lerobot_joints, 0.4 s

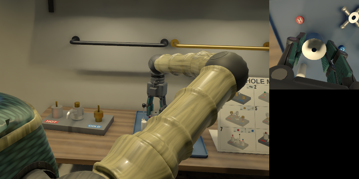R joints 109 23 63 70 113 79 51, 923 -115 59, 0 0 -100, -18 -98 0, 47. Torso joints 492. Base. Camera -203 -393 536, 90 31 -30, 33 -94 2
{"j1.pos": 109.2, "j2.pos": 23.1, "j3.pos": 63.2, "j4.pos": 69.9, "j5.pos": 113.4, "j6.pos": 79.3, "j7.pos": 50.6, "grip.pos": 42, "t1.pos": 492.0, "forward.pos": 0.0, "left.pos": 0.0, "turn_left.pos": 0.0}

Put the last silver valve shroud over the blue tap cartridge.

{"j1.pos": 112.4, "j2.pos": 23.0, "j3.pos": 64.4, "j4.pos": 68.9, "j5.pos": 115.3, "j6.pos": 83.0, "j7.pos": 50.0, "grip.pos": 34, "t1.pos": 492.2, "forward.pos": 0.0, "left.pos": 0.0, "turn_left.pos": 0.0}
